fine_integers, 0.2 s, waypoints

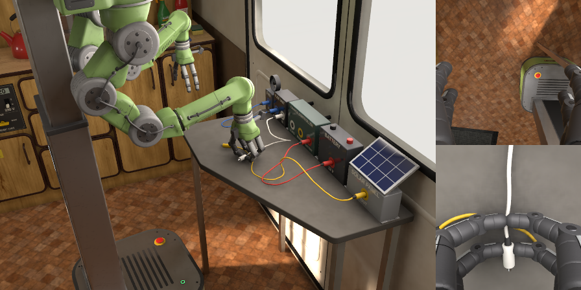R 406 -194 3, 12 4 -99, 28 -96 -1, 0, tips 19 -8 131, 18 5 131, -18 12 129, -18 -13 130. L 415 345 74, 0 0 -100, 0 -100 0, 126, tips 18 74 147, 18 -74 147, -18 -74 147, -18 74 147. Base. Camera -199 -1297 802, 35 78 -51, 90 -44 -6
40552,-19398,268,-30818,-4401,-1869,0,1853,-782,13099,1842,485,13127,-1842,1153,12942,-1842,-1267,12975,41520,34545,7363,-31411,10,27,12610,1842,7401,14657,1842,-7408,14653,-1842,-7408,14653,-1842,7408,14653,0,0,0

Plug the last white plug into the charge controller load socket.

40852,-19403,2926,-31238,-1611,-1885,0,1840,81,12495,1842,-1011,12124,-1842,-9,12317,-1842,-1,12303,41508,34546,7374,-31398,11,24,12610,1842,7401,14657,1842,-7409,14653,-1842,-7409,14653,-1842,7409,14653,17,-1,3
